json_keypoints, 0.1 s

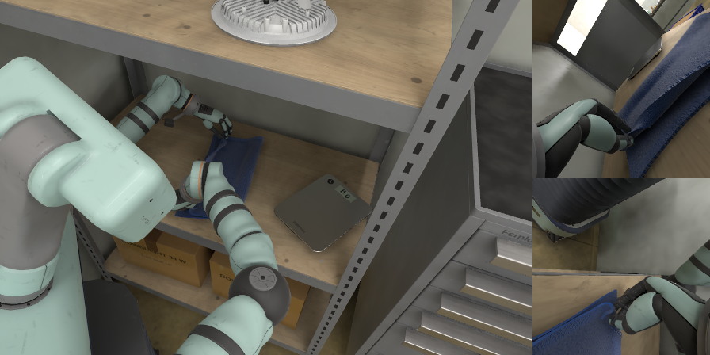R 414 300 29, 34 43 -83, -93 27 -24, 4, tips 13 29 105, 18 47 106, 3 45 105. L 585 513 31, 32 -13 -94, -76 56 -34, 4, tips 13 -32 105, 18 -48 106, 4 -48 106. Camera 325 -264 752, 32 59 -74, 91 -42 6
{"right": {"points": [372.5, 247.7, 129.5, 424.6, 296.5, 32.3, 402.6, 302.9, 26.6], "thumb": [12.5, 29.4, 104.5], "index": [18.0, 46.7, 106.1], "middle": [2.9, 44.5, 105.3]}, "left": {"points": [545.8, 528.7, 143.5, 575.7, 519.9, 27.0, 593.6, 506.7, 35.0], "thumb": [12.8, -31.7, 105.0], "index": [18.0, -47.9, 106.1], "middle": [3.6, -48.0, 105.6]}}

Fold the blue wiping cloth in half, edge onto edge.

{"right": {"points": [370.0, 247.9, 129.8, 438.6, 291.8, 36.8, 383.5, 307.9, 22.6], "thumb": [12.5, 10.4, 103.5], "index": [17.0, 64.7, 105.1], "middle": [3.9, 62.5, 105.3]}, "left": {"points": [542.3, 531.6, 143.0, 559.4, 532.1, 20.6, 604.1, 498.7, 41.1], "thumb": [12.8, -10.7, 104.0], "index": [17.0, -65.9, 105.1], "middle": [3.5, -62.8, 105.2]}}
